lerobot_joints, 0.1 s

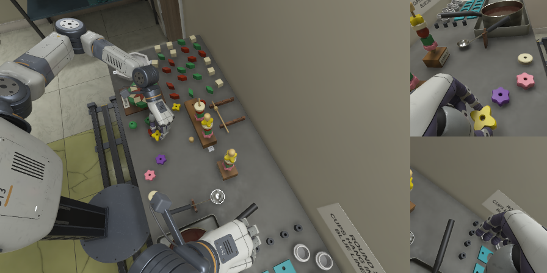R joints 100 52 -81 107 -104 78 -135, 574 -199 278, 0 0 -100, 98 20 0, 70, tips 15 5 124, 21 89 126, 4 90 126, -12 90 121, -28 92 108. L joints 56 73 -69 117 108 -51 -12, 409 199 72, -32 -27 -91, -63 77 0, 13, tips 15 -27 125, 16 -67 126, 6 -44 69, -10 -40 61, -21 -39 55. Torso joints 666. Camera 536 -194 773, 7 44 -89, 98 -18 -1
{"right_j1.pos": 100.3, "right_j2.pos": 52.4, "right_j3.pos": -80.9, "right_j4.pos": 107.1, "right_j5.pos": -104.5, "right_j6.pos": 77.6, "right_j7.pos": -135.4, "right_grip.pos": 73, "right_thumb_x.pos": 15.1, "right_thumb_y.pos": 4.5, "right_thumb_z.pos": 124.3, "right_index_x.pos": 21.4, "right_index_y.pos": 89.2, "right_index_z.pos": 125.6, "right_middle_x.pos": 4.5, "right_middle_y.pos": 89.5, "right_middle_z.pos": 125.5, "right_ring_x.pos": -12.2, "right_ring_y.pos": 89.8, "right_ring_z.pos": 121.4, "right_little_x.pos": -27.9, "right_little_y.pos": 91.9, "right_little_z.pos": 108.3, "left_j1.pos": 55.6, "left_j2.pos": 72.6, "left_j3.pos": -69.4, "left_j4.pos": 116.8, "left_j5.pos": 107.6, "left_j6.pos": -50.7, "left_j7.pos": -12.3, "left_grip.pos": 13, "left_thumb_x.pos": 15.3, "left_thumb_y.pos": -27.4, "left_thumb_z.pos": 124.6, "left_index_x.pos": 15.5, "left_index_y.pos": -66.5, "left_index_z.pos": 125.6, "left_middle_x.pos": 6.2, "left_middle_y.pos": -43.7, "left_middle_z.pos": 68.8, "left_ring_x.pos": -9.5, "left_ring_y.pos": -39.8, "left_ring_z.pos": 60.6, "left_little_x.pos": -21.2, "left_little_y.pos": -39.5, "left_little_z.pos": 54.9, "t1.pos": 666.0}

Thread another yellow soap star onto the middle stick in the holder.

{"right_j1.pos": 100.3, "right_j2.pos": 52.5, "right_j3.pos": -80.9, "right_j4.pos": 107.2, "right_j5.pos": -104.5, "right_j6.pos": 77.6, "right_j7.pos": -135.4, "right_grip.pos": 73, "right_thumb_x.pos": 15.2, "right_thumb_y.pos": 4.6, "right_thumb_z.pos": 125.0, "right_index_x.pos": 21.4, "right_index_y.pos": 89.4, "right_index_z.pos": 125.6, "right_middle_x.pos": 4.5, "right_middle_y.pos": 89.7, "right_middle_z.pos": 125.5, "right_ring_x.pos": -12.1, "right_ring_y.pos": 90.0, "right_ring_z.pos": 121.4, "right_little_x.pos": -27.8, "right_little_y.pos": 91.9, "right_little_z.pos": 108.3, "left_j1.pos": 59.2, "left_j2.pos": 72.5, "left_j3.pos": -66.3, "left_j4.pos": 111.7, "left_j5.pos": 110.4, "left_j6.pos": -55.1, "left_j7.pos": -10.6, "left_grip.pos": 0, "left_thumb_x.pos": 15.9, "left_thumb_y.pos": -32.5, "left_thumb_z.pos": 123.5, "left_index_x.pos": 16.0, "left_index_y.pos": -61.5, "left_index_z.pos": 124.6, "left_middle_x.pos": 6.2, "left_middle_y.pos": -43.7, "left_middle_z.pos": 66.8, "left_ring_x.pos": -9.6, "left_ring_y.pos": -40.8, "left_ring_z.pos": 59.5, "left_little_x.pos": -21.0, "left_little_y.pos": -40.4, "left_little_z.pos": 53.7, "t1.pos": 666.0}
